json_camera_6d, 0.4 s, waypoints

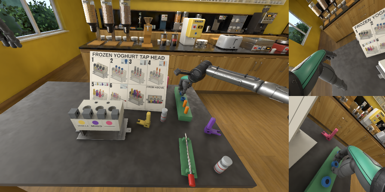R 233 -26 685, -3 80 60, 1 -60 80, 18, tips 15 28 125, 24 61 126, 6 63 125, -10 40 64, -21 39 57. L -417 -140 324, -4 80 60, 20 59 -78, 96, tips 15 12 123, 21 -106 124, 4 -106 125, -13 -107 122, -28 -104 102. Base. Head -12 28. Camera 434, 3 -80 -60
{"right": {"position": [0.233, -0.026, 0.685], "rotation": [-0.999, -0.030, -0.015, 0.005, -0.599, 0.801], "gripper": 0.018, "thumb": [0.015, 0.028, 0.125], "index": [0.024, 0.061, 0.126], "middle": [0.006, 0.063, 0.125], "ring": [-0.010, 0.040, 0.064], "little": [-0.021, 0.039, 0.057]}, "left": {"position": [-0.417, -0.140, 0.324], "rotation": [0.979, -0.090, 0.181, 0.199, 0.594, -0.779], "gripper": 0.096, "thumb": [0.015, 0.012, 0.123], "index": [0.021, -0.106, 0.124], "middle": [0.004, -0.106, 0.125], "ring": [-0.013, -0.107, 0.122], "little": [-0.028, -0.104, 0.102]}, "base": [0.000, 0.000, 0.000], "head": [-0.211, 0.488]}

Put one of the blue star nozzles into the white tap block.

{"right": {"position": [0.233, -0.048, 0.667], "rotation": [-0.999, -0.029, -0.015, 0.005, -0.599, 0.801], "gripper": 0.003, "thumb": [0.017, 0.045, 0.120], "index": [0.022, 0.051, 0.123], "middle": [0.006, 0.055, 0.122], "ring": [-0.010, 0.040, 0.059], "little": [-0.021, 0.040, 0.054]}, "left": {"position": [-0.417, -0.140, 0.325], "rotation": [0.980, -0.090, 0.180, 0.197, 0.602, -0.773], "gripper": 0.096, "thumb": [0.015, 0.012, 0.123], "index": [0.021, -0.106, 0.124], "middle": [0.004, -0.106, 0.125], "ring": [-0.013, -0.107, 0.122], "little": [-0.028, -0.104, 0.102]}, "base": [0.000, 0.000, 0.000], "head": [-0.211, 0.488]}
